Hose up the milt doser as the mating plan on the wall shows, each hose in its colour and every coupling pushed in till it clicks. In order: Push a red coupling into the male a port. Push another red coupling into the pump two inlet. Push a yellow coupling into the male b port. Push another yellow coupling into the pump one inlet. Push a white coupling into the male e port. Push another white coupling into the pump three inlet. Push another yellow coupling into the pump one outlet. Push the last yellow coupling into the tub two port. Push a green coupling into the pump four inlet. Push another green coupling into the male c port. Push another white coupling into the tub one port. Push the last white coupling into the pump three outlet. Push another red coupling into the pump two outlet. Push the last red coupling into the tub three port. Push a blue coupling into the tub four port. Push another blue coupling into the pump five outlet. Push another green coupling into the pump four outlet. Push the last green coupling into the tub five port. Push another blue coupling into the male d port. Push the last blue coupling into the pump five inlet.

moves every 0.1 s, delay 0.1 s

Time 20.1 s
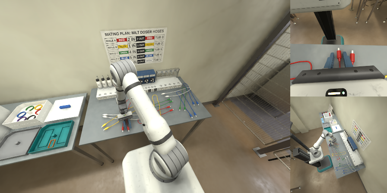C547 R468686334524570433406500466028e476561341 E483547

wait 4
R501501499
R501501498500500500472
hold
hold
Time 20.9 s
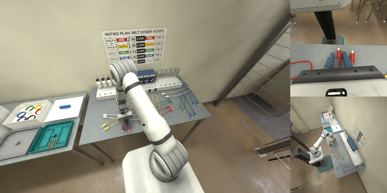C547 R468686334524571433406500466025e476560341 E483547

hold
hold
hold
R500489499502500502500
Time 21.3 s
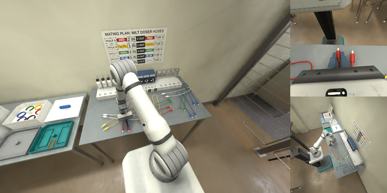C547 R468686333524571433406500466013e476560341 E483547

R500475500504500503500
R499457505508500505500
R497447512511501507500
R492442525514502510500
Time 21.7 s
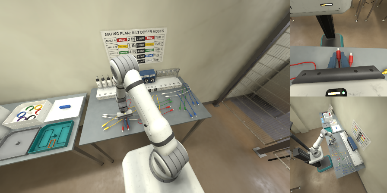C547 R468680333522574436406499466013e481551335 E483547

R489443535517502512500
R487444541519501512500
R487444542520500512500
R487442542521499512500
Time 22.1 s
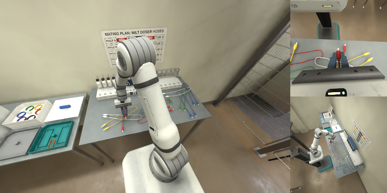C547 R463654347506590457406491467013e495532320 E483547

R488441541521499512500
R488440538522499511500
R489438535521499511500
R490435530521499511500
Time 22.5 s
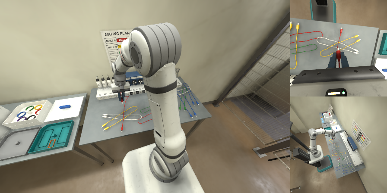C547 R459633362492598482408486463013e506523305 E483547

R492433526521498510500
R493431521521498509500
R495430517520498509500
R496429512520498509500
